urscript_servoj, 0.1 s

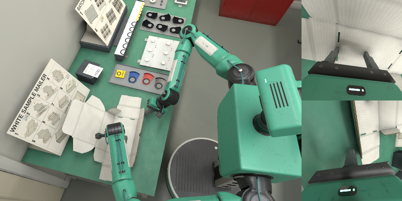R joints 67 57 -100 134 26 -68 3, 476 -200 28, 56 12 -82, 83 -7 55, 0. L joints 84 14 -104 82 86 -74 68, 602 -2 15, 0 0 -100, -3 -100 0, 80. Torso joints 617. Base. Camera 426 306 1143, 3 -47 -88, -99 -11 2
servoj([1.1700, 1.0033, -1.7392, 2.3372, 0.4480, -1.1929, 0.0475]) # right
rq_move(255) # right
servoj([1.4629, 0.2381, -1.8199, 1.4382, 1.4974, -1.2849, 1.1924]) # left
rq_move(69) # left
set_torso([0.617])
set_base([0.000, 0.000, 0.0000])

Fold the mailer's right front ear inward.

servoj([1.2407, 1.0536, -1.7150, 2.2611, 0.6590, -1.0206, -0.1132]) # right
servoj([1.4468, 0.2373, -1.8292, 1.4311, 1.4918, -1.2727, 1.1761]) # left
rq_move(67) # left
set_torso([0.616])
set_base([0.000, 0.000, 0.0005])
